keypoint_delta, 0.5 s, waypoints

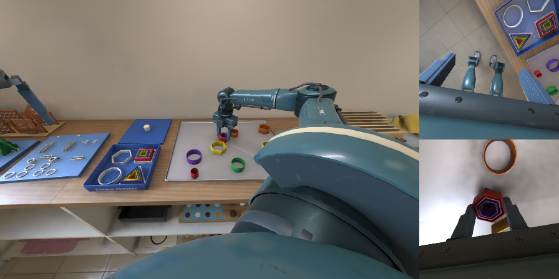R 72 446 561, 1 100 0, 81 -1 -59, 47. L -385 157 210, 0 100 0, 70 0 72, 110. Base. Head -46 40. Camera 479, 0 64 76, 100 0 0

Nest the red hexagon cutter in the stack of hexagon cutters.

R501502500486500508511500491 L500500500 B500500500
